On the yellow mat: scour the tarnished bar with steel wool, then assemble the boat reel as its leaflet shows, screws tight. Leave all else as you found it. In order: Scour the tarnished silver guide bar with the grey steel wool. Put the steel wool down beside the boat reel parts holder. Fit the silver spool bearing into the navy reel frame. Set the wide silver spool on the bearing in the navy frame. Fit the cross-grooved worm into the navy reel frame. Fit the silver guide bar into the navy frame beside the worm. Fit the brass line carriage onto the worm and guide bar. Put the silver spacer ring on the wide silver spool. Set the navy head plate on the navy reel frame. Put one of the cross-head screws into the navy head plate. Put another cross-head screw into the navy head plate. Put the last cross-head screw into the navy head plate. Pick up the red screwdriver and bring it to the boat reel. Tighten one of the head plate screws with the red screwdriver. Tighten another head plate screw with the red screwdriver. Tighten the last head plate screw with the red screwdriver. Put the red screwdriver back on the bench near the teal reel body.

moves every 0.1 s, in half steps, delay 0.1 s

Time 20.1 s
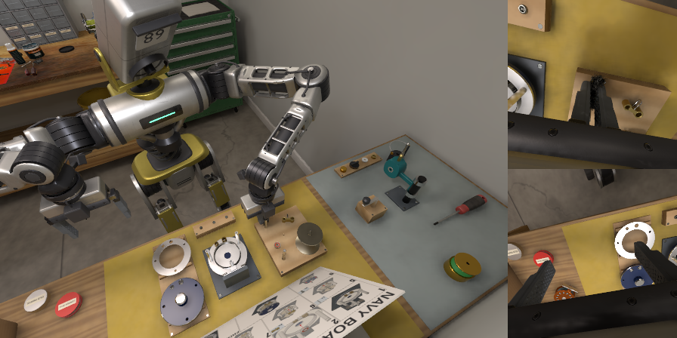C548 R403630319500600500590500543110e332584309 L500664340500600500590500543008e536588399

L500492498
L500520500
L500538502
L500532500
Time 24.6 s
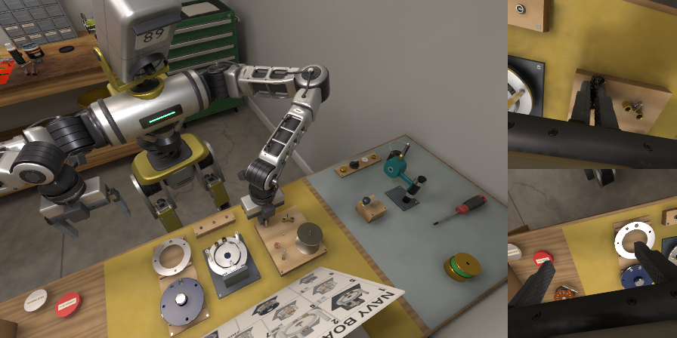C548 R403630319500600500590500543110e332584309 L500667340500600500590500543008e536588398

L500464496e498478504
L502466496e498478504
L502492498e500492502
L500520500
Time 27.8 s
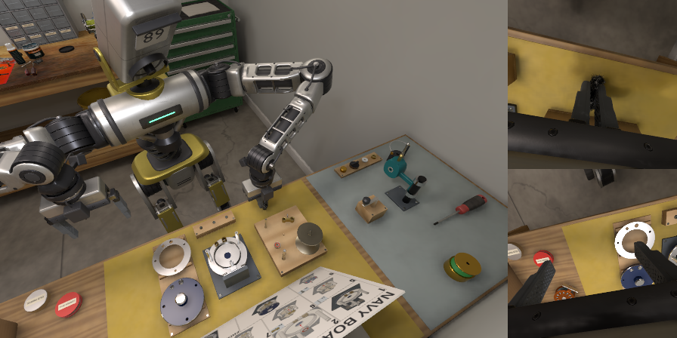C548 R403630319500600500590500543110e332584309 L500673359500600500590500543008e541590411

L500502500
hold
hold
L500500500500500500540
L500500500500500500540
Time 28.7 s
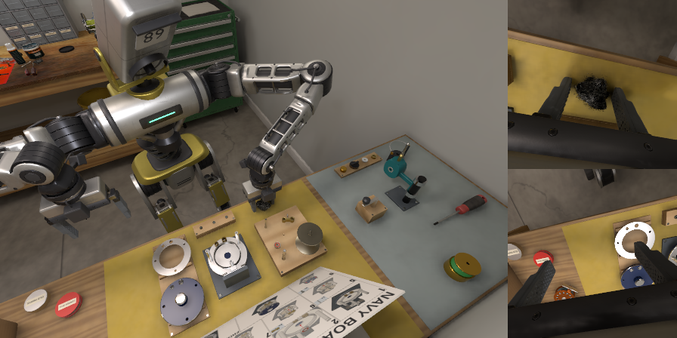C548 R403630319500600500590500543110e332584309 L500674359500600500590500543060e541591411

L500494500
L500484500
L500466498500500500497
L500442496
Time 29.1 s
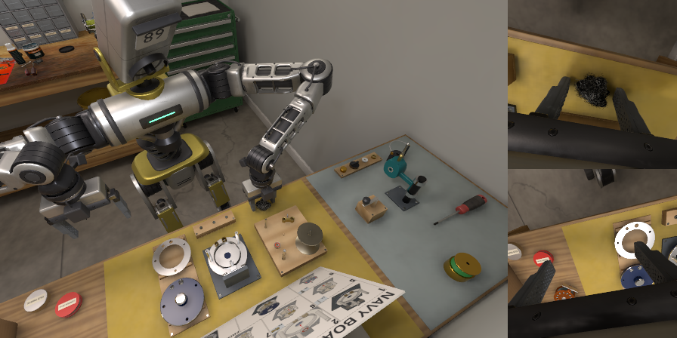C548 R403630319500600500590500543110e332584309 L500672359500600500590500543060e541590412

L503426486500500500494
L509420471e492460499
L513430449500500500493e488464481
L517450429e484476460
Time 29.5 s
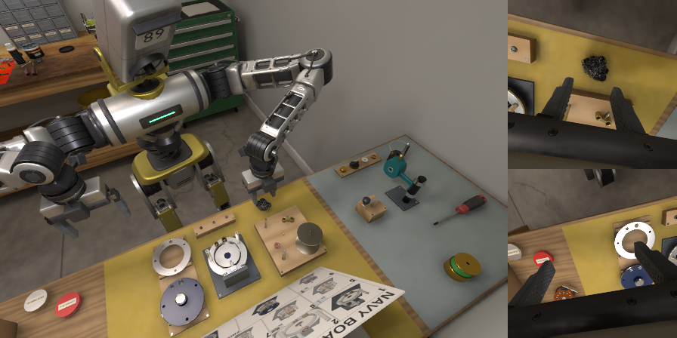C548 R403630319500600500590500543110e332584309 L501657355500600500590500543044e540584413

L523472416502500500494
L526490406
L526504406500500500493
L523514408
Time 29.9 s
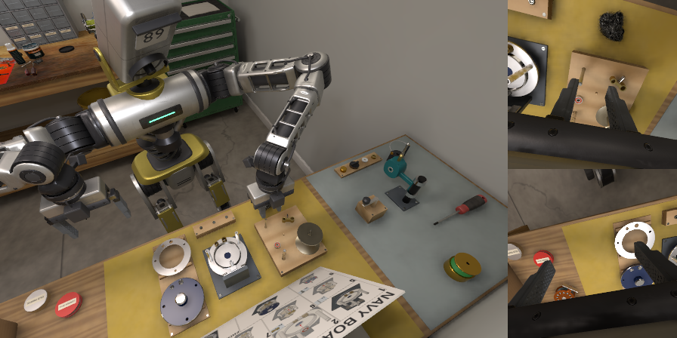C548 R403630319500600500590500543110e332584309 L506651336500600501590500543031e536581402

L520530424
L513552449e482526460
L509560473
L505550490
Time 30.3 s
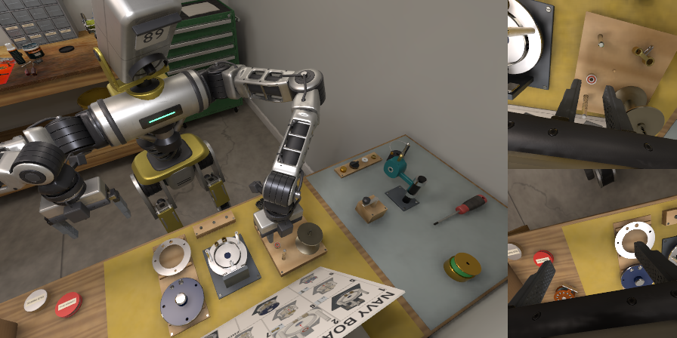C548 R403630319500600500590500543110e332584309 L509659323500600501590500543031e531586390

L502532498498500500497
hold
hold
hold
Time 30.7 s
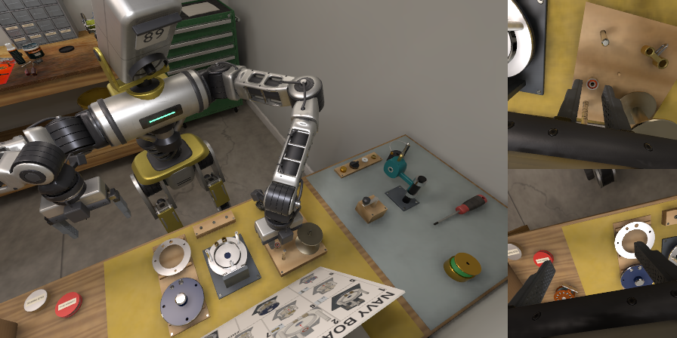C548 R403630319500600500590500543110e332584309 L510665322500600500590500543028e530590388

L500500500
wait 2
L500504500
L500508500
L500512500
L500516502
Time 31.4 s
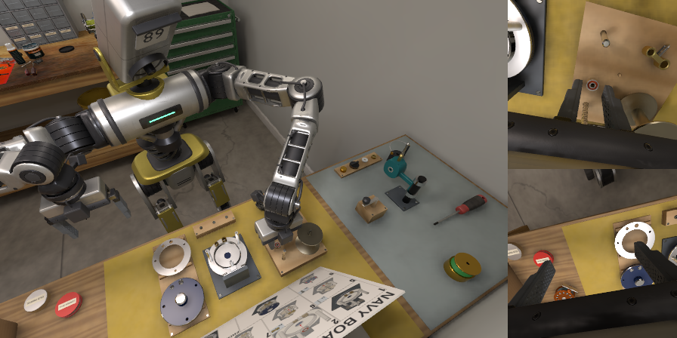C548 R403630319500600500590500543110e332584309 L510666322500600500590500543028e530590388

L500516502
L500512500
hold
hold
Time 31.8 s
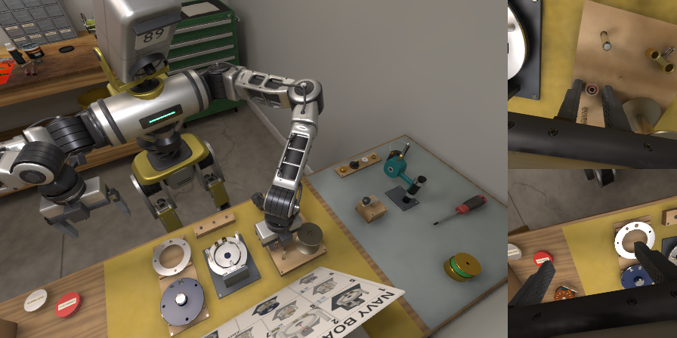C548 R403630319500600500590500543110e332584309 L510669322500600500590500543028e530592388

L500500500500500500472
hold
hold
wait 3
L498490500
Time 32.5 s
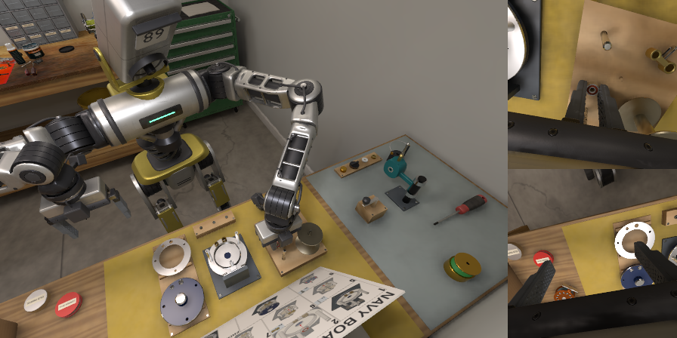C548 R403630319500600500590500543110e332584309 L510669322500600500590500543017e530592388

L498476500
L500454500
L498438500e497464506
L482430496
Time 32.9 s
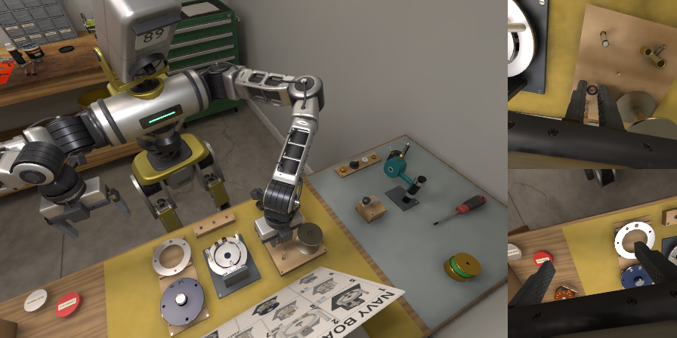C548 R403630319500600500590500543110e332584309 L509662322500600500590500543017e530590388

L463432492
L439450486
L419470482
L409488481e460484456
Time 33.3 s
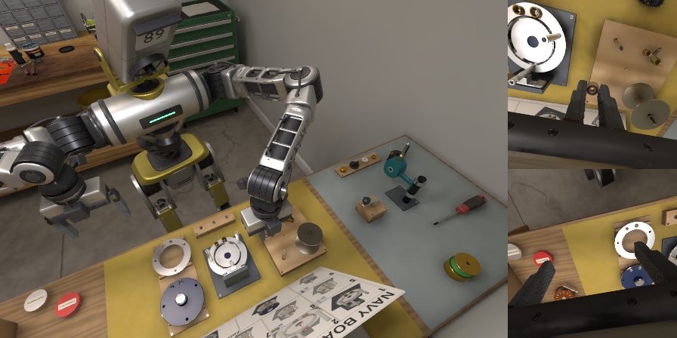C548 R403630319500600500590500543110e332584309 L500650320500600500590500543017e528583387

L407500481
L413516481
L421532482
L445552486
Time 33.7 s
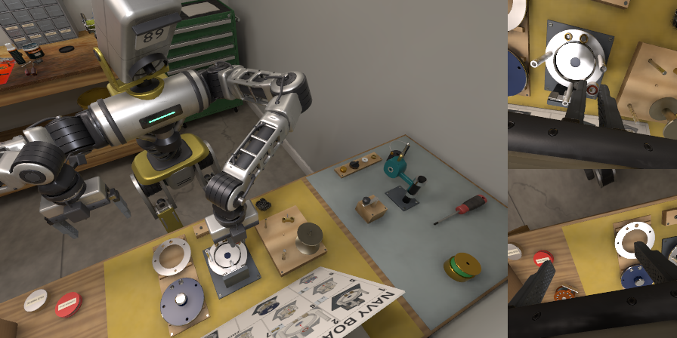C548 R403630319500600500590500543110e332584309 L481651316500600500590500543017e519581377

L467566493
L486558499
L496540500e495512493
L500520500e498504498
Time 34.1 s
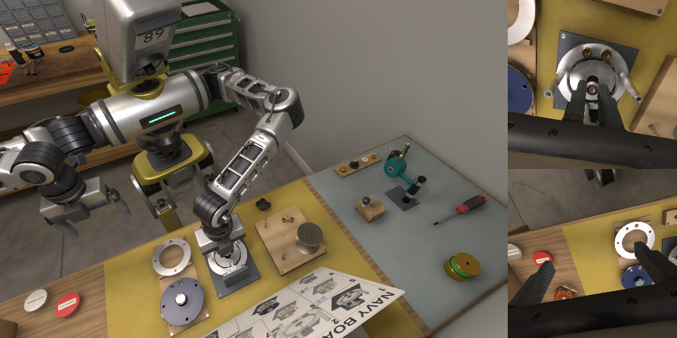C548 R403630319500600500590500543110e332584309 L474663315500600500590500543017e514588371

hold
hold
hold
L502502500
L502506500
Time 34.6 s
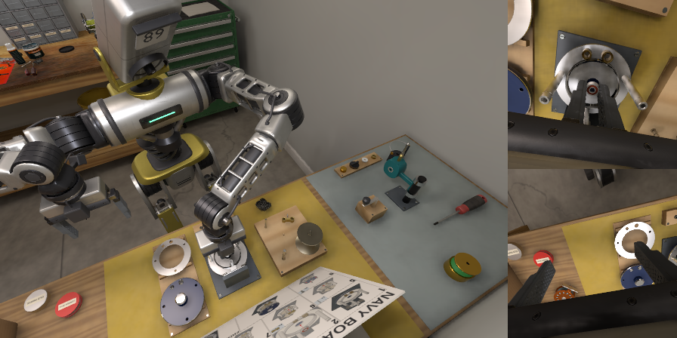C548 R403630319500600500590500543110e332584309 L474664315500600500590500543017e514588371

L500512500
L500514500
L500512500
L500506500
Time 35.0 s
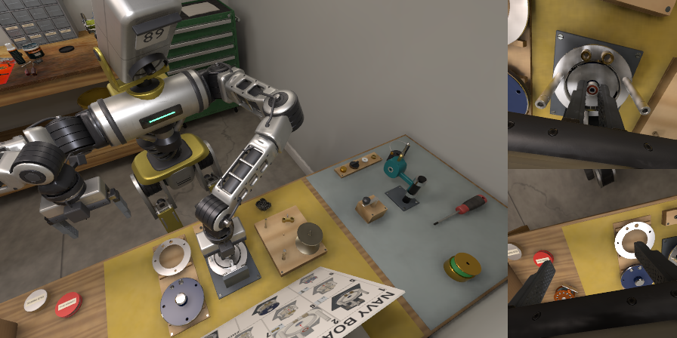C548 R403630319500600500590500543110e332584309 L474666315500600500590500543017e514590371

L500504500
hold
hold
hold
